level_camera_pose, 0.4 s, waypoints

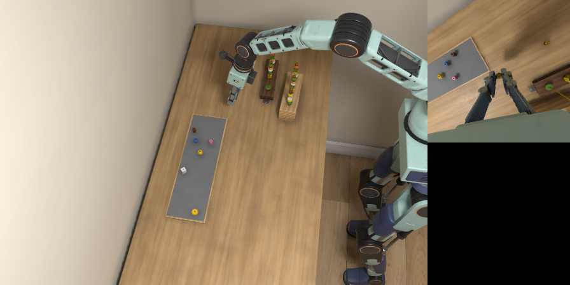R 22 1377 1130, -17 98 7, 41 1 91, 17. Base. Camera 1468, -3 83 56, 100 3 0
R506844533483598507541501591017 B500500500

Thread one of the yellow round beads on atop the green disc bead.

R525834547485598510556500583015
